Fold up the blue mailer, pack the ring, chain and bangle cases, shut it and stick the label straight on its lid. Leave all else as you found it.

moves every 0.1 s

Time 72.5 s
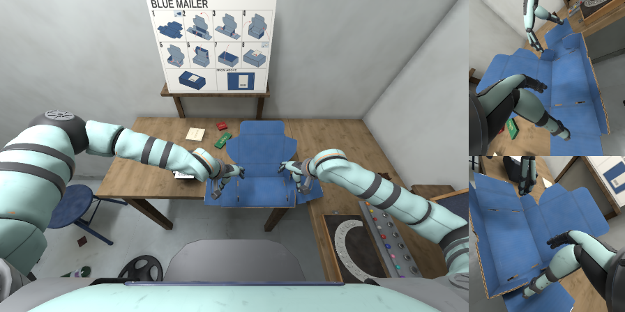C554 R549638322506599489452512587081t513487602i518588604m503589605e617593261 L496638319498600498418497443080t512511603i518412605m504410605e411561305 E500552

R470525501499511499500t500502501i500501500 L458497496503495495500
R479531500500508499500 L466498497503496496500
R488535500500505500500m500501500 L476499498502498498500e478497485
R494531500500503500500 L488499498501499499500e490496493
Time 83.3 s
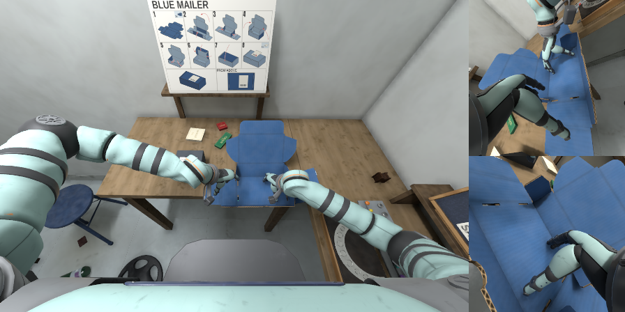C554 R538660324504599490466511593081t513489603i518589604m503590605e602608261 L493640315500600499420499440061t512511603i512411603m506463563e408564304 E500552

L490507452500487500500e489534483
L490507452500487500500
L491510454500488500500
L493523466500491501500
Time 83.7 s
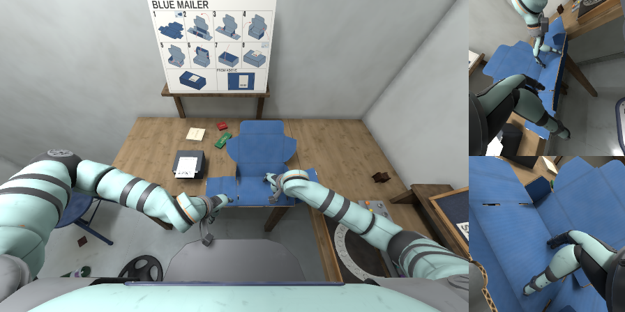C554 R538660324504599490466511593081t513489603i518589604m503590605e602608261 L489644293500600500433500426061t512511603i512411603m506463563e403581295 E500552

L496535479500495501500e503532481
Rm501509499 L498534490500498500500e504521488
L499527498e503512493
L498519502
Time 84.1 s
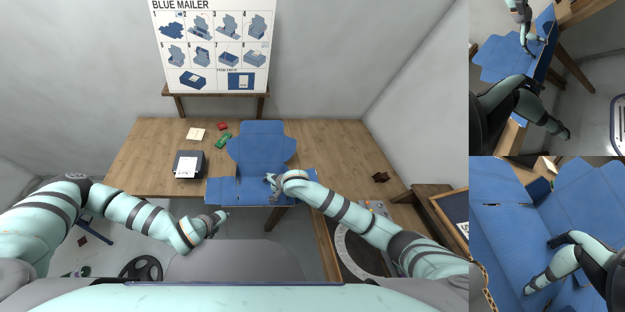C554 R538660324504599490466511593081t513489603i518589604m503590605e602608261 L488659287500600500437500423061t512511603i512411603m506463563e405591288 E500552

L496511505
L492501512
L488494519
L489492523500503500500
